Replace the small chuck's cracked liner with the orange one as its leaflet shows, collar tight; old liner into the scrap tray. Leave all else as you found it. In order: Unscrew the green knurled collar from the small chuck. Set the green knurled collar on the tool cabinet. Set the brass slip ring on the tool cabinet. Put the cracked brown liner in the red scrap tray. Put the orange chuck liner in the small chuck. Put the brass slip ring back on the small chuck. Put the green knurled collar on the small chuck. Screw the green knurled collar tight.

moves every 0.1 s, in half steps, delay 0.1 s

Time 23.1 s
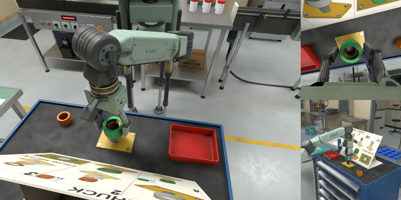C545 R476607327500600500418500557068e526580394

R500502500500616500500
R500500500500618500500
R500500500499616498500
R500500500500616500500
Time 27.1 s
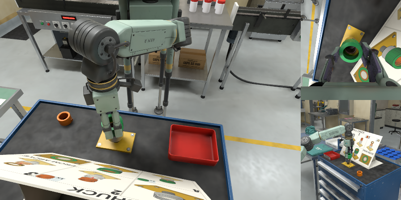C545 R476603327500600500526500404057e524571398

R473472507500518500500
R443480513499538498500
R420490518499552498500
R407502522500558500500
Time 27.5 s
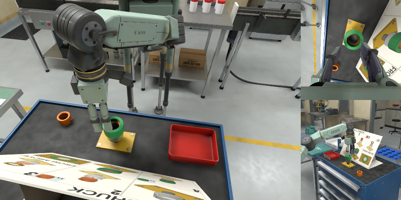C545 R468598329500600500509500400053e518569398

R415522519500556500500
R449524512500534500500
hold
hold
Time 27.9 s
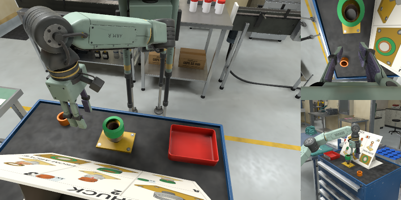C545 R455601332501600500478500402046e511571396

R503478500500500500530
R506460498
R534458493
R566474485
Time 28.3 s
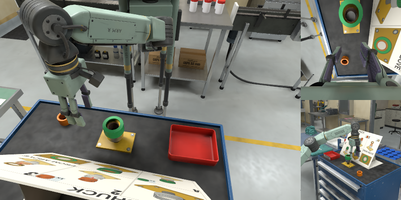C545 R457595332501600500478500403062e509569397

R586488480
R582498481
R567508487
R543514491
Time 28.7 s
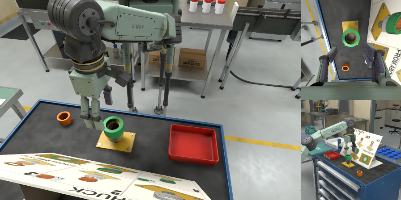C545 R473594328500600500478500402076e518569398

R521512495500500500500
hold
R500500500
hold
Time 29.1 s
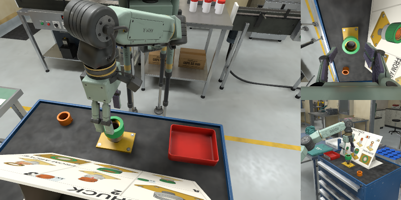C545 R476595328500600500478500403076e520569398

R500504500500500500495
R502528499
R502552499
R504558499
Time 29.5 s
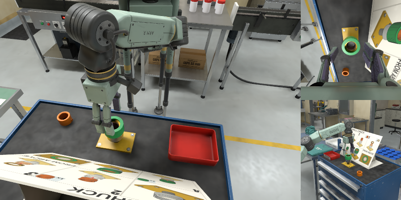C545 R476599328500600500478500403071e521570398

R502548499
R500526500
hold
hold
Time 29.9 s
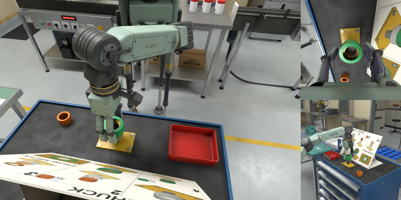C545 R476607327500600500478500403071e526573398

R500498500500500500475
hold
R500500500
hold
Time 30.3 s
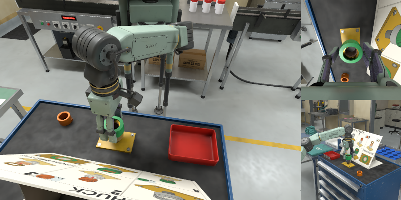C545 R476607327500600500478500403059e526573398

hold
hold
hold
hold
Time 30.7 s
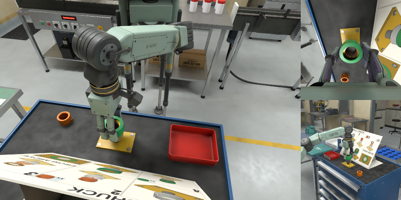C545 R476607328500600500478500402057e526573398

hold
hold
R500496500
R500492500
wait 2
R500492500500490500500
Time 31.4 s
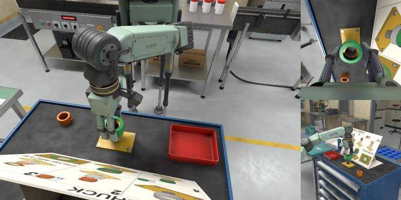C545 R477606327500600500478500402057e526573398

R501496502500478500500
R500500500500468500500
R500500500500464500500
R498498501500460500500
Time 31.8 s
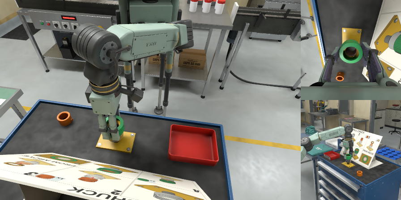C545 R477606328500600500494500400057e526572398

R498500501500460500500
R500500500500462500500
R500500500500462500500
R500498500500462500500
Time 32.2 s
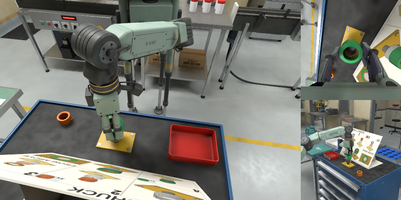C545 R476606328500600500523500403057e526571399

R501498502500464500500
R501500502500476500500
hold
hold
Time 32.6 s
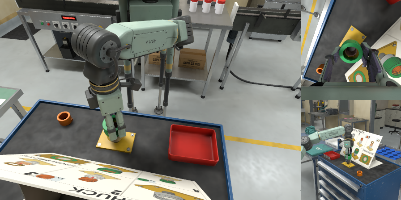C545 R477606328500600500542500409057e525570399

hold
R500488500
R500476500
R500470500
R493470500500504500500
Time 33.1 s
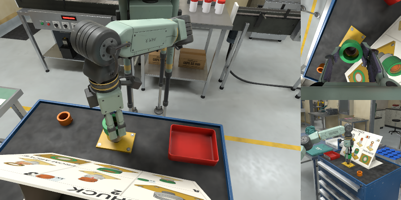C545 R477603328500600500542500409057e524569400

R472474505500524500500
R447480511500544500500
R421490517500562500500
R409500521500570500500
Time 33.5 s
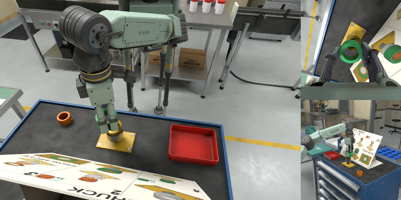C545 R469598329500600500522500402057e516568398

R411522520500572500500
R424544517500568500500
R449572512500554500500
R473590507498538501500
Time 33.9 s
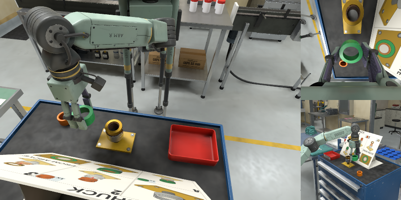C545 R452604333501600500472500404057e511573395

R491582501500524503500
R498564501501516502500
R500540500
R502524499500502500513
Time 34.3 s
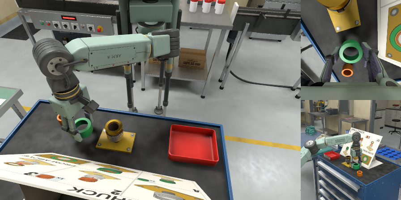C545 R450620334500600500456500410057e516578392

R502510499
hold
hold
hold
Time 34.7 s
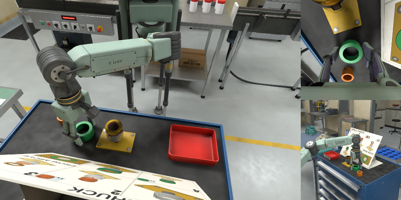C545 R450622334500600500456500410070e516579392

hold
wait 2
R500472500500512500500
R500440500500528500500
R503412500500544500500
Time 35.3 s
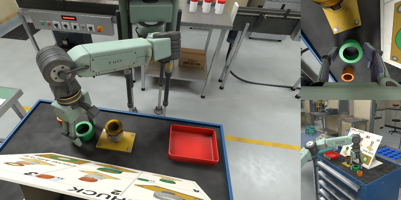C545 R450620334500600500454500411070e516578392

R512406499500554500500
R530420493500564500500
R549444490499572498500
R564474483499576498500
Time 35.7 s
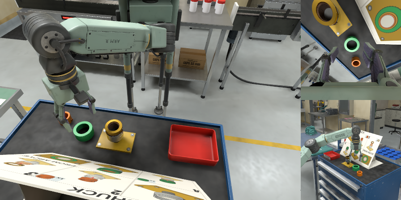C545 R452602333500600500424500435070e511573394

R573492482500578500500
R578500481500576500500
R574502484500572500500
R560508487499560498500
